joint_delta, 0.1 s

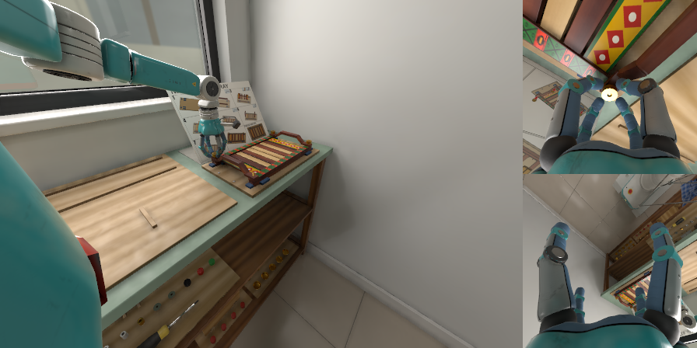R joints 92 30 -51 85 94 -113 -14, 444 -61 394, 0 0 -100, 0 100 0, 126, tips 0 -73 123, 72 0 123, 0 72 123, -72 0 123. L joints 41 68 -52 61 -96 74 -97, 463 575 60, -1 0 -100, -10 -99 0, 29, tips 0 21 123, 21 0 123, 0 -22 123, -22 0 123. Torso joints 535. Base. Head 42 32. Camera 143 60 331, 63 57 -53, 67 -74 0

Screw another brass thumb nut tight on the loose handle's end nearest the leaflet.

L501500499499500501487493t500497500i496500500m500503500r504500500 B500500500
